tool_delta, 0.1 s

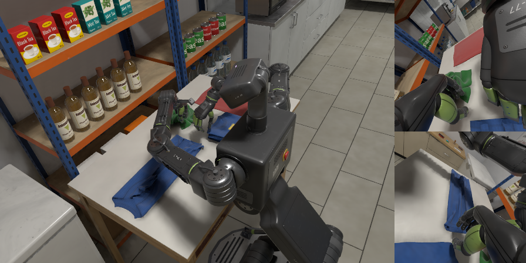R -49 946 1155, 0 100 -1, -83 -1 -56, 26, tips 15 26 124, 21 67 125, 4 67 125, -12 68 122, -28 70 109. L -162 942 1242, -1 100 1, -26 1 -97, 27, tips 15 -26 124, 21 -68 125, 4 -68 126, -13 -68 122, -27 -70 109. Base. Camera 1872, -6 64 77, 100 10 0

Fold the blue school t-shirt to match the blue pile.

R500501500500500500501t500500500i500500500m500500500r500500500l500500500 L499501500500500500501t500501500i500500500m500500500r500500500l500501500 B500500536
